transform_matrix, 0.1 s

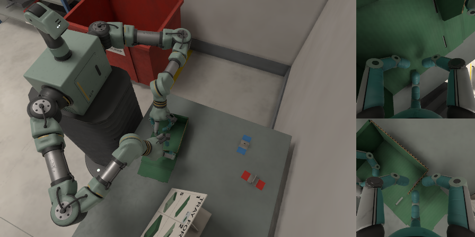R 479 -128 909, 37 42 -83, 30 -90 -32, 30, tips 0 -23 133, 20 12 132, -20 11 133. L 395 -33 858, 6 -44 -89, 9 -89 45, 27, tips 0 23 133, 18 -11 132, -18 -10 132. Base. Camera 685 -466 1867, -20 46 -87, 94 33 -4
right matrix: 0.878 0.297 0.375 0.479 0.125 -0.899 0.421 -0.128 0.462 -0.323 -0.826 0.909; gripper: 0.030; thumb: 0.000 -0.023 0.133; index: 0.020 0.012 0.132; middle: -0.020 0.011 0.133
left matrix: 0.994 0.090 0.057 0.395 0.106 -0.889 -0.445 -0.033 0.011 0.448 -0.894 0.858; gripper: 0.027; thumb: 0.000 0.023 0.133; index: 0.018 -0.011 0.132; middle: -0.018 -0.010 0.132
base: 0.000 0.000 0.000

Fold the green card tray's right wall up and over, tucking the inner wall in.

right matrix: 0.951 0.200 0.236 0.465 0.107 -0.928 0.356 -0.169 0.291 -0.313 -0.904 0.906; thumb: 0.000 -0.023 0.132; middle: -0.019 0.011 0.133
left matrix: 0.995 0.092 0.049 0.394 0.105 -0.887 -0.449 -0.035 0.002 0.452 -0.892 0.846; gripper: 0.044; index: 0.027 -0.019 0.139; middle: -0.026 -0.021 0.139
